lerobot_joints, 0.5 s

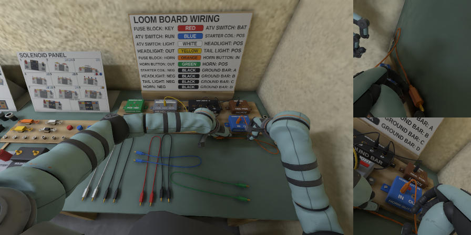R joints 29 19 -12 115 55 -117 76, 501 -167 81, 2 17 -98, 99 -10 0, 11, tips 14 23 90, 14 56 92, 5 36 62. L joints 65 23 -69 82 61 -53 5, 523 -65 0, 36 8 -93, -21 98 0, 23, tips 14 -15 91, 13 -64 91, 5 -37 62. Torso joints 279. Base. Head 14 43. Camera 120 19 545, 64 18 -74, 24 -97 -2
{"right_j1.pos": 29.1, "right_j2.pos": 19.4, "right_j3.pos": -11.9, "right_j4.pos": 115.5, "right_j5.pos": 54.6, "right_j6.pos": -117.2, "right_j7.pos": 76.1, "right_grip.pos": 13, "right_thumb_x.pos": 14.1, "right_thumb_y.pos": 23.2, "right_thumb_z.pos": 90.2, "right_index_x.pos": 14.2, "right_index_y.pos": 56.4, "right_index_z.pos": 92.2, "right_middle_x.pos": 5.1, "right_middle_y.pos": 36.5, "right_middle_z.pos": 62.3, "left_j1.pos": 64.9, "left_j2.pos": 22.7, "left_j3.pos": -68.9, "left_j4.pos": 81.8, "left_j5.pos": 61.1, "left_j6.pos": -53.3, "left_j7.pos": 5.0, "left_grip.pos": 28, "left_thumb_x.pos": 13.6, "left_thumb_y.pos": -15.1, "left_thumb_z.pos": 90.6, "left_index_x.pos": 13.5, "left_index_y.pos": -63.9, "left_index_z.pos": 91.1, "left_middle_x.pos": 5.3, "left_middle_y.pos": -36.6, "left_middle_z.pos": 62.5, "t1.pos": 278.7, "forward.pos": 0.0, "left.pos": 0.0, "turn_left.pos": 0.0, "pan.pos": 13.9, "tilt.pos": 43.0}

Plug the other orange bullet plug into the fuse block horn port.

{"right_j1.pos": 29.1, "right_j2.pos": 19.4, "right_j3.pos": -11.9, "right_j4.pos": 115.4, "right_j5.pos": 54.6, "right_j6.pos": -117.2, "right_j7.pos": 76.1, "right_grip.pos": 13, "right_thumb_x.pos": 13.7, "right_thumb_y.pos": 22.8, "right_thumb_z.pos": 89.8, "right_index_x.pos": 13.8, "right_index_y.pos": 56.5, "right_index_z.pos": 92.1, "right_middle_x.pos": 5.1, "right_middle_y.pos": 36.6, "right_middle_z.pos": 62.2, "left_j1.pos": 62.6, "left_j2.pos": 23.1, "left_j3.pos": -69.1, "left_j4.pos": 88.8, "left_j5.pos": 56.5, "left_j6.pos": -57.8, "left_j7.pos": 12.4, "left_grip.pos": 28, "left_thumb_x.pos": 13.5, "left_thumb_y.pos": -15.1, "left_thumb_z.pos": 90.7, "left_index_x.pos": 13.6, "left_index_y.pos": -63.7, "left_index_z.pos": 91.6, "left_middle_x.pos": 5.4, "left_middle_y.pos": -36.6, "left_middle_z.pos": 62.6, "t1.pos": 278.8, "forward.pos": 0.0, "left.pos": 0.0, "turn_left.pos": 0.0, "pan.pos": 13.9, "tilt.pos": 43.0}
